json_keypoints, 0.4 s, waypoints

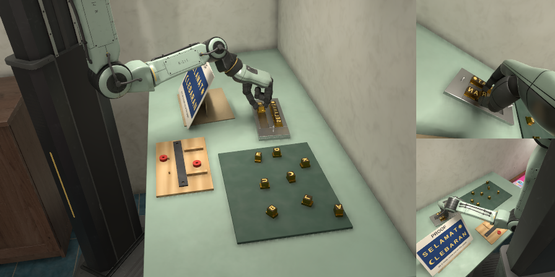R 354 384 52, 9 6 -99, 89 44 11, 5, tips 19 39 148, 21 72 150, 9 54 76, -14 51 68. Base. Camera 847 -740 757, -45 70 -56, 87 49 -8
{"arm": {"points": [343.5, 377.6, 170.8, 343.2, 378.8, 50.2, 365.8, 390.0, 52.9], "thumb": [19.4, 38.5, 148.2], "index": [21.2, 71.6, 150.0], "middle": [8.5, 54.2, 76.1], "ring": [-13.6, 51.4, 67.7]}, "base": [0.0, 0.0, 0.000]}

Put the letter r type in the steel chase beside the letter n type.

{"arm": {"points": [346.6, 379.3, 163.5, 344.2, 379.6, 43.1, 362.1, 388.5, 44.5], "thumb": [21.4, 48.5, 145.2], "index": [22.1, 62.6, 147.0], "middle": [8.5, 54.3, 76.2], "ring": [-13.6, 51.4, 67.6]}}
